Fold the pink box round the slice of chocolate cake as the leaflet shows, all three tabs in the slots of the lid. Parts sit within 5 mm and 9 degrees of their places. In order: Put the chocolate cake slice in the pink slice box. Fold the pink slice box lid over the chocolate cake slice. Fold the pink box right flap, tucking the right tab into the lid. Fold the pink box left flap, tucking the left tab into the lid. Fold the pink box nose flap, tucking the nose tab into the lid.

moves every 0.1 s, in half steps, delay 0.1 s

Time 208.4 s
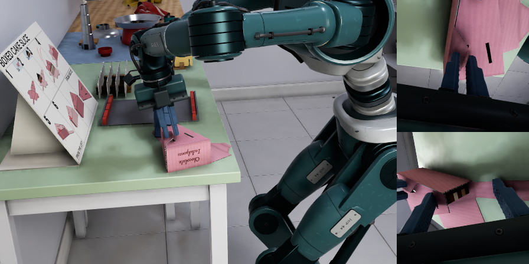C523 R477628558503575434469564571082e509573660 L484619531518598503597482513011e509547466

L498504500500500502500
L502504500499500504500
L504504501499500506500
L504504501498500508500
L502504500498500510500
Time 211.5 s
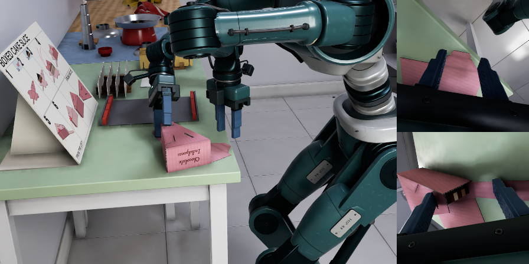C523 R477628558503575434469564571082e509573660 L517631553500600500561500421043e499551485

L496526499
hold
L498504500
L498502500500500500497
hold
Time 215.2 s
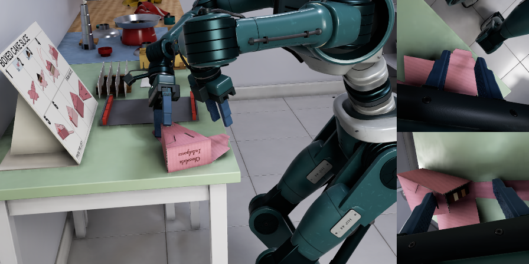C523 R477628558503575434469564571082e509573660 L514621552522596517562500421033e507551469

L514514511480500527497
L513518509480500527500
L511522508478500526497
L507534506478500526500
L504546503481500525497
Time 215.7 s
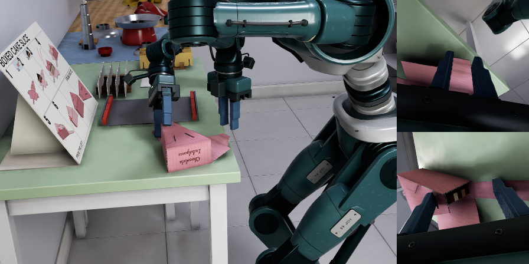C523 R477628558503575434469564571082e509573660 L518626555497600497562500421027e499546487

L496544497483500521500e488512569
L487532491486500520497
L482498486489500516500
L477464485492500511497
L473450482494500507500
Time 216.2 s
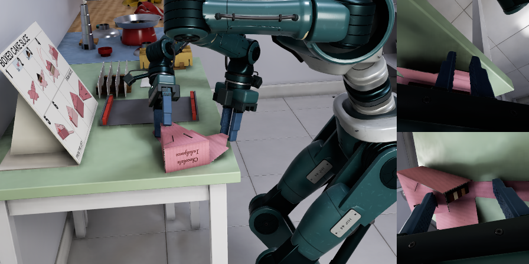C523 R477628558503575434469564571082e509573660 L516631553479596483562500421018e496547503

L470450478495500503497
L465458472498500500500
L461466472502500498497
L457474469503500496500
L456480467503500496497
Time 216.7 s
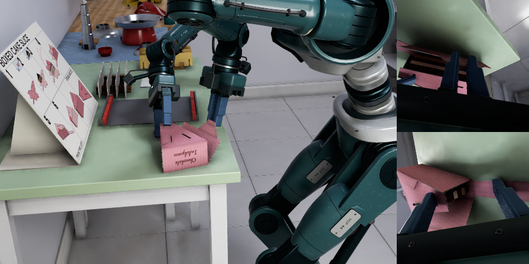C523 R477628558503575434469564571082e509573660 L507619547477596482562500421012e499537492

L454490464
L458498467500500498497
L466506475503500495500
L477512483508500489500
L484516489511500486500
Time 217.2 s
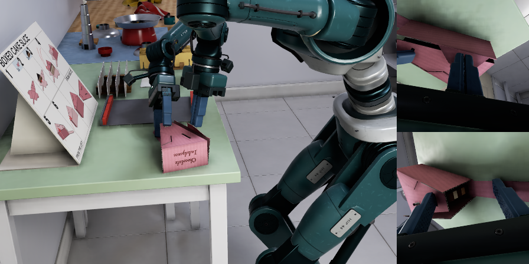C523 R477628558503575434469564571082e509573660 L497618539481597485562500421001e504535479

L491514494509500487500
L509494508498500502500
L525474519486500520500
L533470527478500528500e475456591
L537478530476500528500e474466609
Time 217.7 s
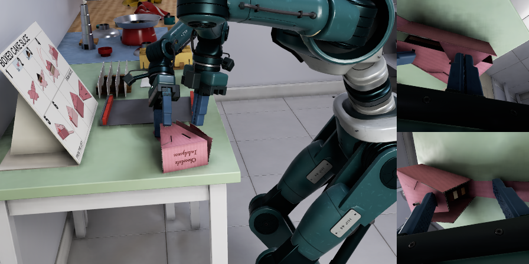C523 R477628558503575434469564571082e509573660 L499616540478596483562500421001e504535478

L539490530476500530500e477482626
L537498530480500529500
L523502519488500518500
hold
hold
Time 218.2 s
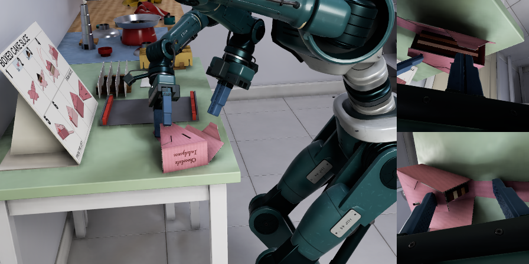C523 R477628558503575434469564571082e509573660 L508614547458585468561501421001e499530507

hold
L502514498498504498500
L503528496498506498500
L497530493500506500500
L491526492500504500500
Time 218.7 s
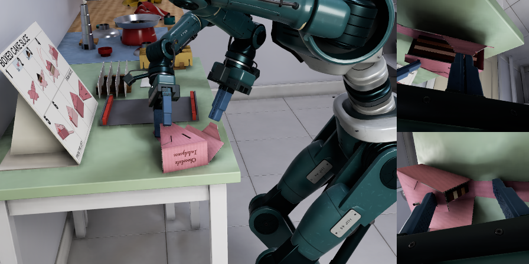C523 R477628558503575434469564571082e509573660 L508617546458585468559500419001e498532508

L491528492503502496500
L493532494506500493500
L498536500511500486500
L504534503515500477500
L505528505520500471500
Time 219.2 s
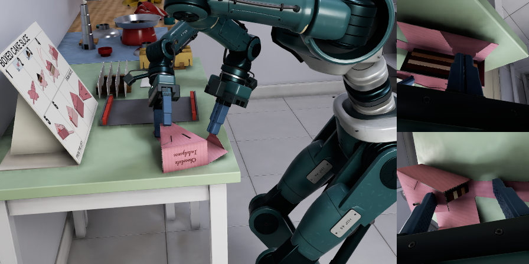C523 R477628558503575434469564571082e509573660 L507626545464590474558500419001e497537504

L509524508520500471500
L511522508520500471500
L513524509520500469500
L511522508520500471500
L511520508520500473500
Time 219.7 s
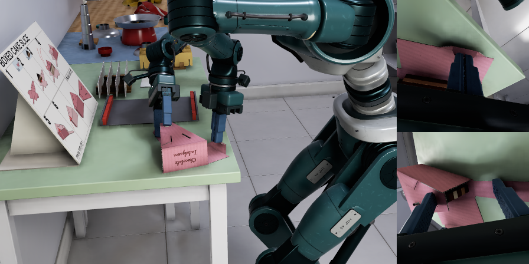C523 R477628558503575434469564571082e509573660 L510632547490599492558500419001e499543488

L505516505514500482500
L504514503
L502514502500500498500
L502514502
L502510500
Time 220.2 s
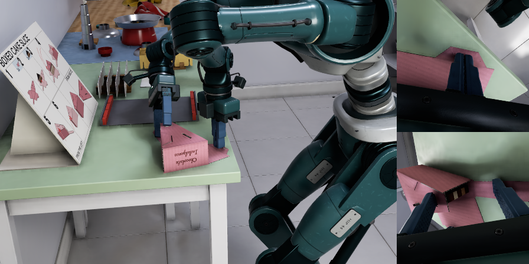C523 R477628558503575434469564571082e509573660 L511636548500600500558500419001e501548482

L500500500500498500500
L500480500500482500500e502486498
L500458500500464500500e505472495
L498454500500438500500e507476487
L498464500500418498523e506486489
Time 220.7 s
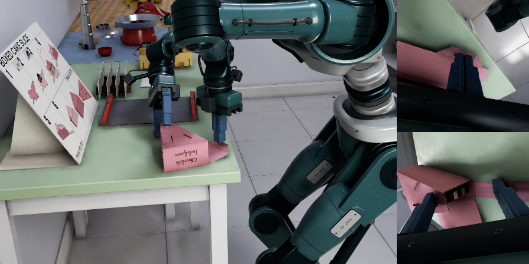C523 R477628558503575434469564571082e509573660 L511630549500600500573500431001e501545481

L498472500500408498500e506492493
L498476502498406500500e502492492
L498484500498406500500e501496494
L498492500500406498500e503500496
L498496498500404498500e503502496
